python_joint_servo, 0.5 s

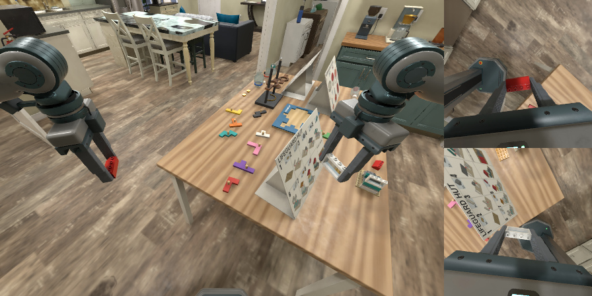R joints 99 62 -80 132 -75 100 -34, 432 -298 348, 0 0 -100, -96 -27 0, 63. L joints 104 63 -87 133 -75 97 -4, 430 303 348, 0 0 -100, 96 27 0, 63. Torso joints 765. Base. Head 0 45. Camera 136 1 713, 71 0 -71, 0 -100 0
right.servo_j([1.723, 1.081, -1.400, 2.310, -1.313, 1.746, -0.586])
right.gripper.move(0.063)
left.servo_j([1.820, 1.101, -1.517, 2.314, -1.305, 1.691, -0.068])
left.gripper.move(0.063)
torso.move(0.765)
base.move(0.000, 0.000, 0.000)
head.move(0.001, 0.781)

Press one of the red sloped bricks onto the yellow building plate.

right.servo_j([1.723, 1.081, -1.400, 2.309, -1.314, 1.746, -0.587])
right.gripper.move(0.053)
left.servo_j([1.820, 1.100, -1.518, 2.313, -1.305, 1.691, -0.068])
left.gripper.move(0.053)
base.move(-0.077, -0.143, 0.082)
